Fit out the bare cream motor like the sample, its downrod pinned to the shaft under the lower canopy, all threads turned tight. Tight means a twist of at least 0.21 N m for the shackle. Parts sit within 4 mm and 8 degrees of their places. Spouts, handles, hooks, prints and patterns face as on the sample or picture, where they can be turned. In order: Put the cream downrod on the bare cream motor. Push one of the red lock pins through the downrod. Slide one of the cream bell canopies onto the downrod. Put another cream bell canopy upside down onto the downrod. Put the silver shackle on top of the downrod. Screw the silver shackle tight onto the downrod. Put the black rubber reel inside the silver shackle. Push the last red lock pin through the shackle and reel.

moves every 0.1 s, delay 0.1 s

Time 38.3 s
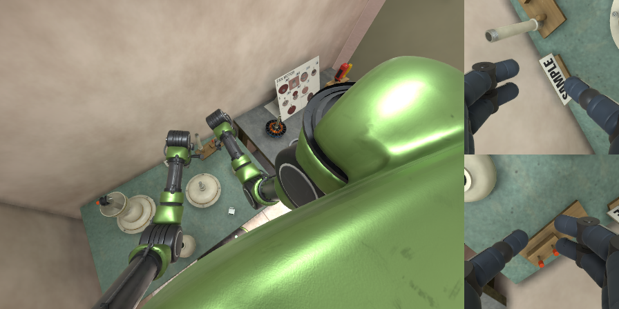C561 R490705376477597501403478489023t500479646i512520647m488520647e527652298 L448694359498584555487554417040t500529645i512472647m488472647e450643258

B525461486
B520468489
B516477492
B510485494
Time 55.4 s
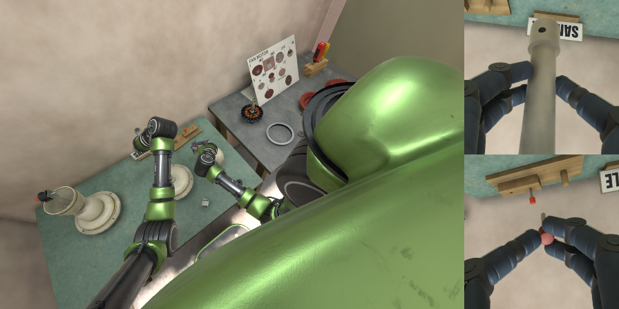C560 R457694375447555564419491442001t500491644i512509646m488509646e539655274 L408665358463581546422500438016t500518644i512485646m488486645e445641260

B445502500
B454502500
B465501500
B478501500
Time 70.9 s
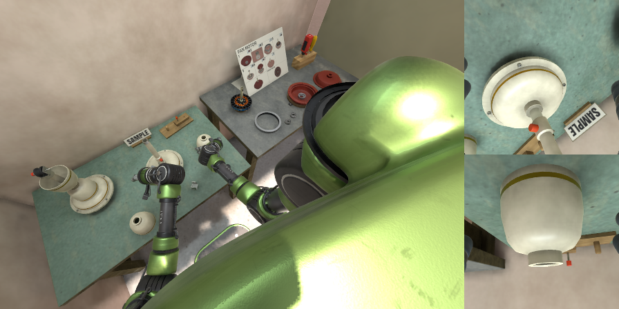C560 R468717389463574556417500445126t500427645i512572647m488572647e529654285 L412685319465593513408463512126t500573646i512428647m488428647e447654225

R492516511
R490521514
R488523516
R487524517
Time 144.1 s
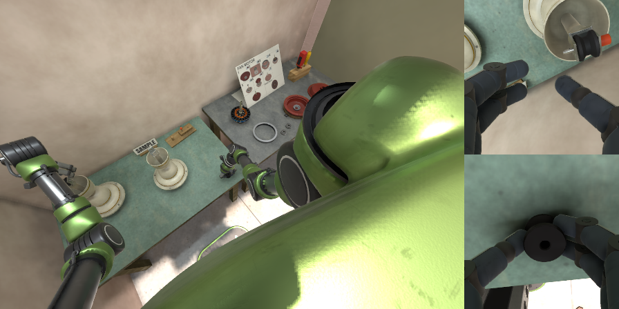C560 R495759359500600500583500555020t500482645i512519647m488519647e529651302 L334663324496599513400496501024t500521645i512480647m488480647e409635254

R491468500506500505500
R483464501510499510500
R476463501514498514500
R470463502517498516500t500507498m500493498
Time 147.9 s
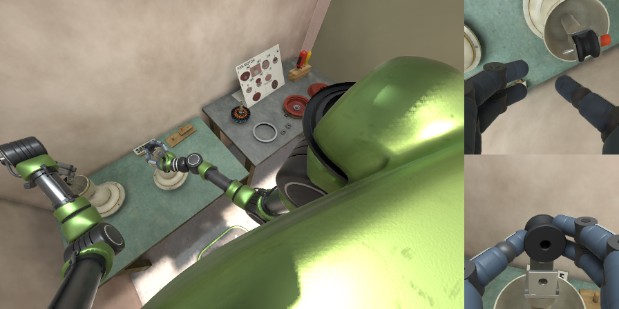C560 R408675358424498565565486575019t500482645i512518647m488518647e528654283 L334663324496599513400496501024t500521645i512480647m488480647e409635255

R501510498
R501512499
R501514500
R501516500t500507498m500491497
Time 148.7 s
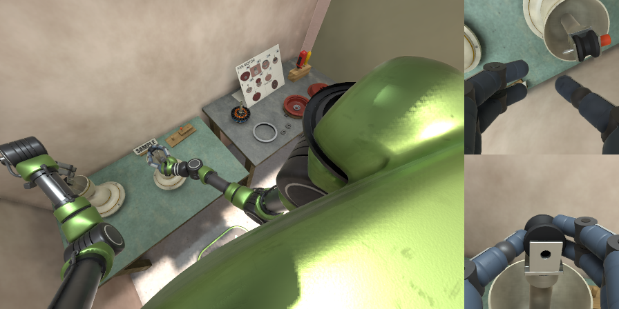C560 R408683358426497567567486573019t500482645i512518647m488518647e526654284 L334663324496599513400496501024t500521645i512480647m488480647e409635255

Rm500494498
hold
Rt500507498i500493498m500493497
Rm500492497
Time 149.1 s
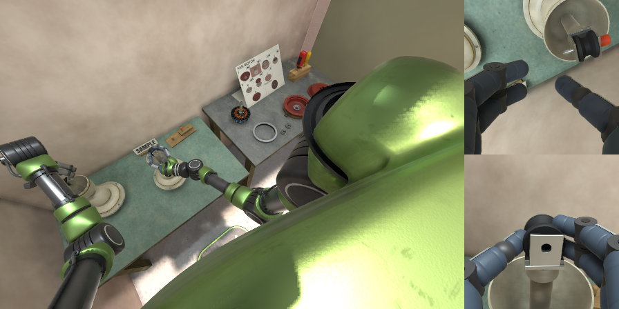C560 R407684358426496567567485573019t500481646i512518647m488518647e526654284 L334663324496599513400496501024t500521645i512480647m488480647e409635255

Rt500506498i500494498m500494498
Rt500502499i500498499m500498499
Rt500499500i500501500m500501500
Rt500497500i500502500m500502500
Rt500496500i500504500m500503500
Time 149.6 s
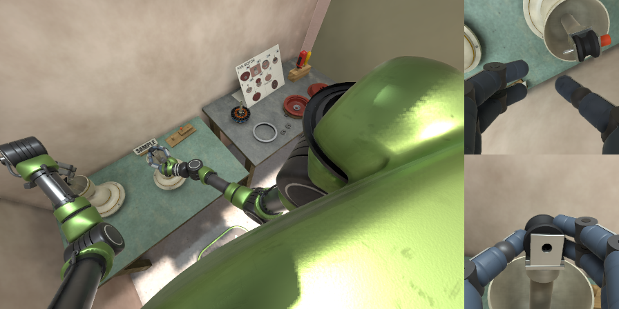C560 R407684358426496567567485573020t500481645i512518647m488519647e526654284 L334663324496599513400496501024t500521645i512480647m488480647e409635255

Rt500495500i500505500m500504500
Rt500488500i500511500m500512500
Rt500490500m500513500
Rm500512499
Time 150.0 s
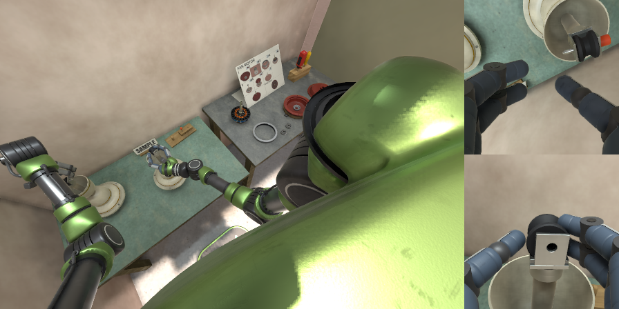C560 R408684358426497567567486573037t500472646i512526647m488526647e526654284 L334663324496599513400496501024t500521645i512480647m488480647e409635255

hold
Rm500499500
hold
R502499499
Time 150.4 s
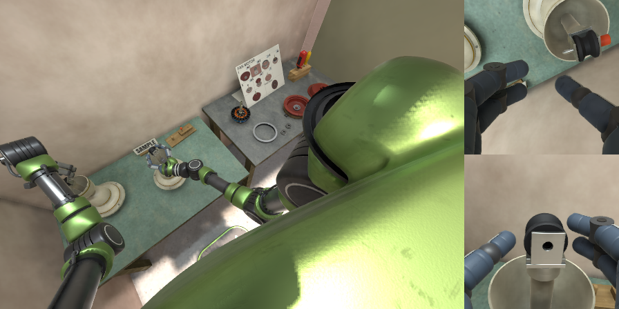C560 R408684358426497567567486573047t500468645i512531647m488534646e526654284 L334663324496599513400496501024t500521645i512480647m488480647e409635255

Rm500498500
R502499499
R504498497m500499500
R507498495
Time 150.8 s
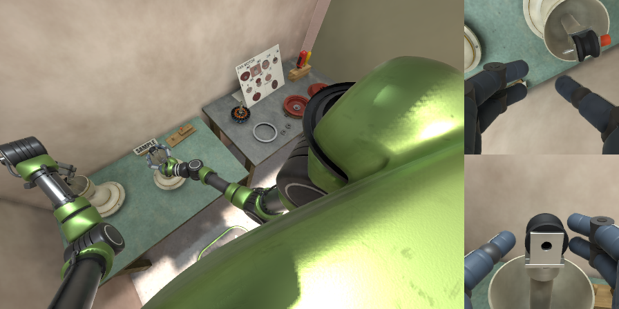C560 R408684358426497567567486573046t500468645i512531647m488532646e526654284 L334663324496599513400496501024t500521645i512480647m488480647e409635255

R514497488
R522496482t500498500i500502500m500502500
R530493474
R535489468
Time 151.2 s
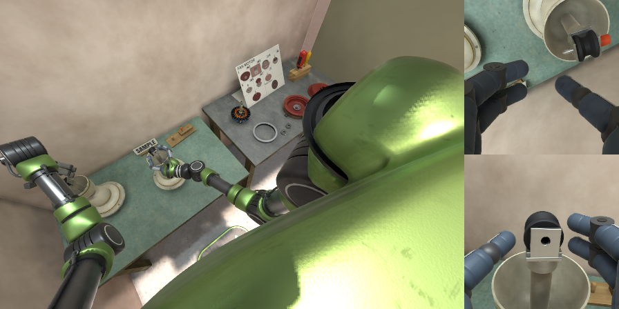C560 R411683355426497567567486573047t500467645i512531647m488531646e530655281 L334663324496599513400496501024t500521645i512480647m488480647e409635254

R534481464
R531474462
R525472466
R520476472
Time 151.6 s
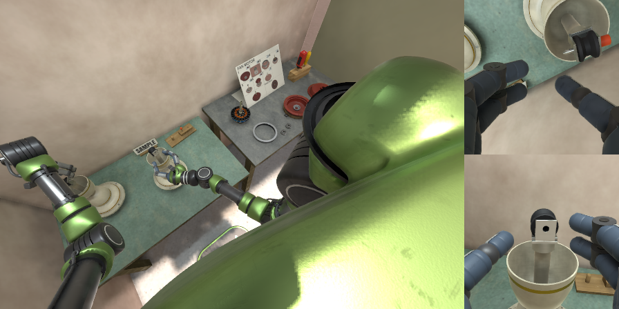C560 R421678344426497567567486573049t500466645i512532647m488533646e545655271 L334663324496599513400496501024t500521645i512480647m488480647e408635255

R512483482
R507491490
hold
hold
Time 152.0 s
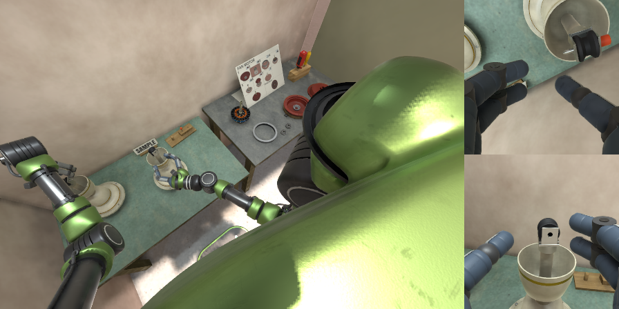C560 R425673338426497567567486573049t500466645i512532647m488533646e549654268 L333663324496599513400496501024t500521645i512480647m488480647e408634255

hold
hold
B501500497
B504499489
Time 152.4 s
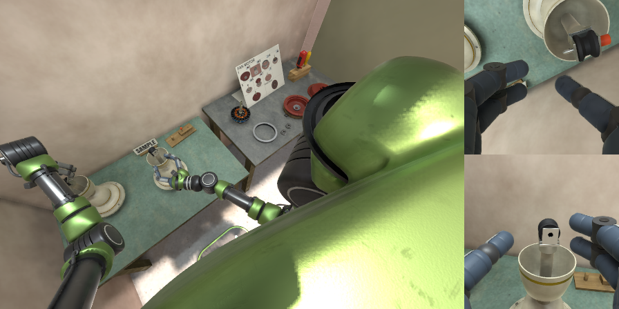C560 R425673338426497567567486573049t500466645i512532647m488533646e550654268 L333663324496599513400496501024t500521645i512480647m488480647e408634255

B508499476
B512498463
B516497451
B520495441
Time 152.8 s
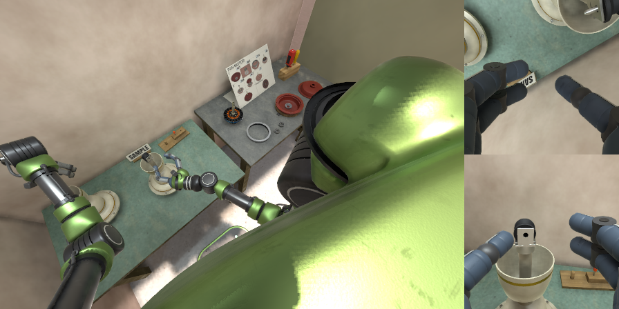C560 R425673339426497567567486573050t500466645i512532647m488533646e549654269 L333663325496599513400496501024t500521645i512480647m488480647e408634254

B523495432
B525495425
B526494421
B527494419
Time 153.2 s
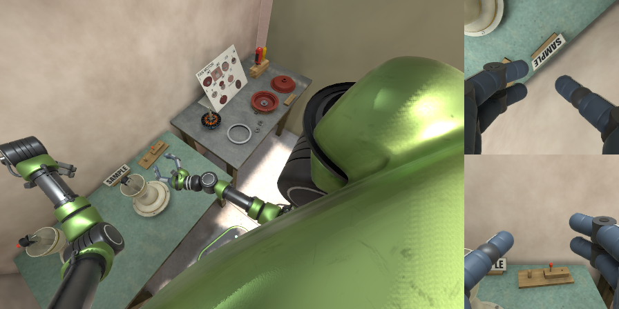C560 R425673338426497567567486573050t500466645i512532647m488533646e549654268 L334664324496599513400496501024t500521645i512480647m488480647e409634251

B526494419
B526494421
B524494426
B522495432
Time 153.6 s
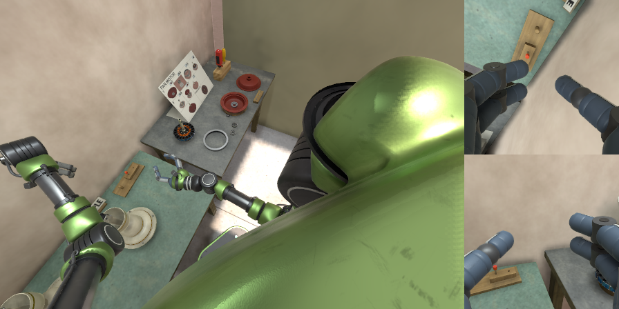C560 R425673338426497567567486573050t500466645i512532647m488533646e550654268 L334664324496599513400496501024t500521645i512480647m488480647e409634255

B519496441
B516497451
R501498498 B513498463
B508498476
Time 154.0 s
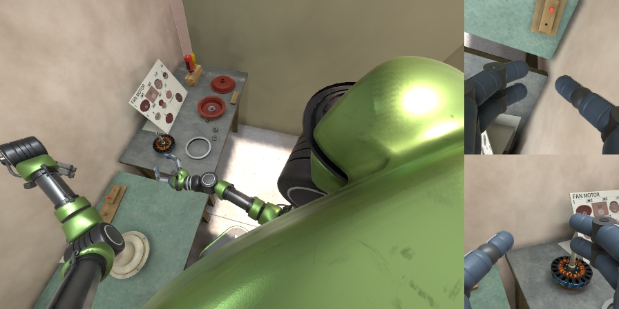C560 R425673338426497567567486573050t500466645i512532647m488533646e550654267 L334663324496599513400496501024t500521645i512480647m488480647e409635252

B504499489
hold
hold
hold
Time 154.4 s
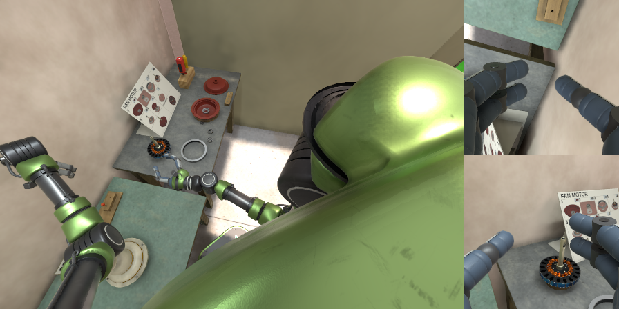C560 R425673338426497567567486573050t500466645i512532647m488533646e550654267 L334663324496599513400496501024t500521645i512480647m488480647e409635254

hold
hold
hold
hold
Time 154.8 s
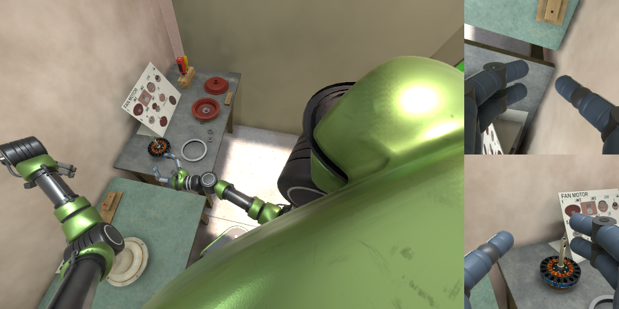C560 R425673338426497567567486573050t500466645i512532647m488533646e550654268 L333664324496599513400496501024t500521645i512480647m488480647e408634255

hold
hold
R501500499 L501500499
R501505500e498506501 L501505499e499504501
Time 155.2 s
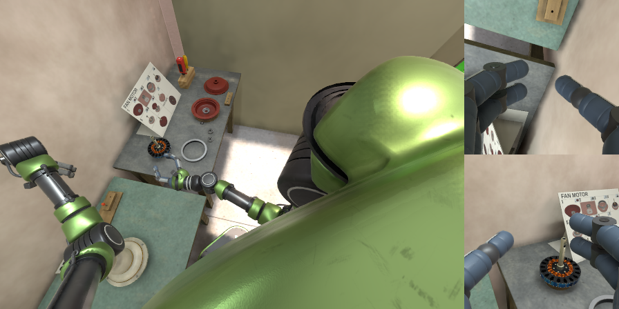C560 R425673338426497567567486573050t500466645i512532647m488533646e550654268 L333663324496599513400496501024t500521645i512480647m488480647e408635255

R501512500e498513501 L501512500e499511501
R501520500e499521501 L501520500e499520501
R501528499e498527501 L501528499e500526500
R501533499e498529501 L501533499e500529500
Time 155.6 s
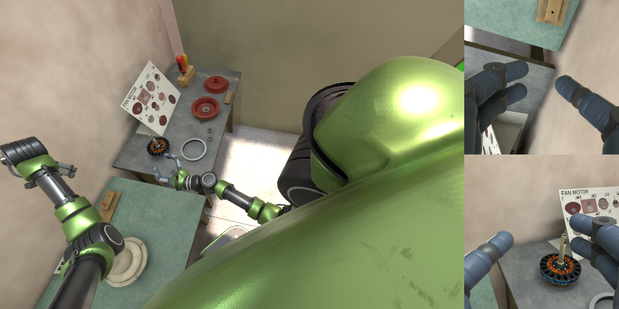C560 R425673338426497567567486573050t500466645i512532647m488533646e549654268 L333664324496599513400496501024t500521645i512480647m488480647e408635255

R501533499e498530501 L501533499e500529500
R501531499e498530501 L501531499e500529500
R501530499e498530501 L501529499e499529501
R501530499e499530501 L501528499e499529501
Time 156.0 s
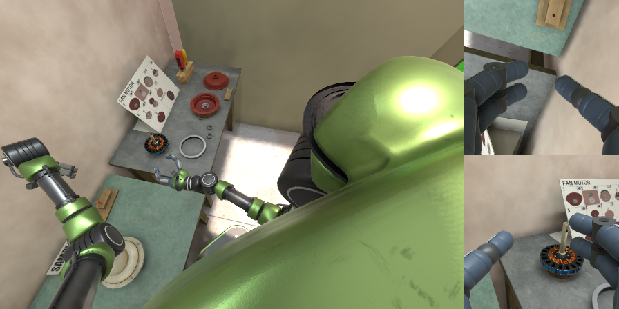C560 R425674338426497567567486573050t500466645i512532647m488533646e549654268 L333665324496599513400496501024t500521645i512480647m488480647e409635255

R501529499e499530501 L501528499e499529501
R501529499e499530501 L501528499e499529501
R501529500e499530501 L501529499e499529501
R501530500e498530501 L501530499e499529501
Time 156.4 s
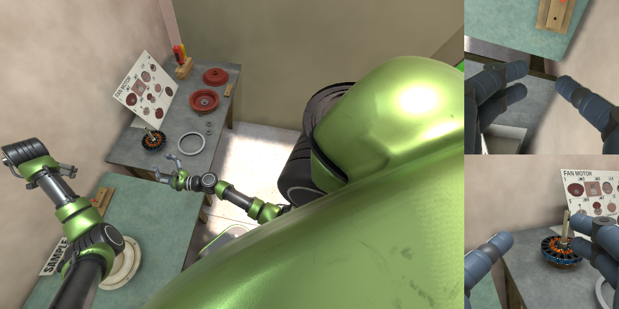C560 R425674338426497567567486573050t500466645i512532647m488533646e549653268 L333665324496599513400496501024t500521645i512480647m488480647e409634255

R501529500e499530501 L501529500e499529501
R500529499e499530501 L501529500e499529501
R500528499e499530501 L501527500e499529501
R501524499e500530500 L501524499e499528502
